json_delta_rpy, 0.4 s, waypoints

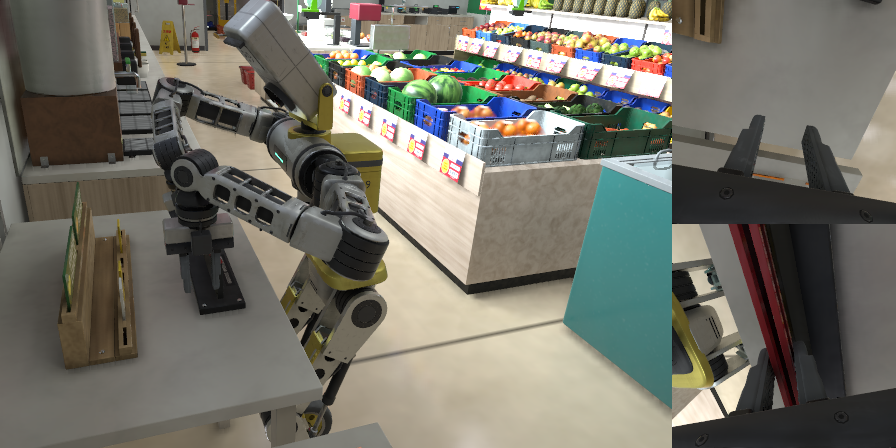R 295 33 119, -32 -1 -95, 95 1 -32, 19. L 345 352 173, 0 0 -100, -100 -1 0, 38. Base. Camera 434 1221 677, -33 -85 -41, -94 34 5

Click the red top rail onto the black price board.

{"right": {"position": {"x": -8.0, "y": -0.3, "z": -0.5}, "rotation": {"roll": 0.6, "pitch": -9.6, "yaw": -0.3}, "grip": 0.00}, "left": {"position": {"x": -0.2, "y": 0.0, "z": 0.1}, "rotation": {"roll": -0.1, "pitch": -0.2, "yaw": -0.3}}, "base": {"forward": 0.1, "left": 0.0, "turn_left": 0.0}}
